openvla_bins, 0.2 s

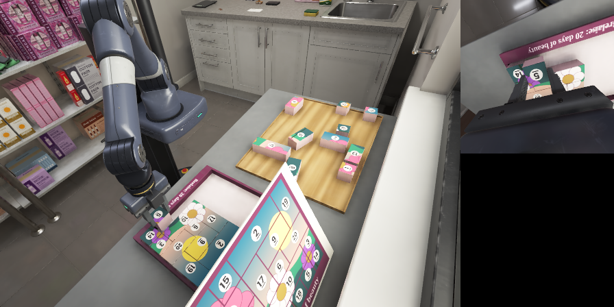R -196 168 671, 12 72 68, 60 -60 53, 42. Base. Camera 653, -10 -71 -69

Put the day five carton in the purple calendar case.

129 135 131 128 128 128 75 128 128 128
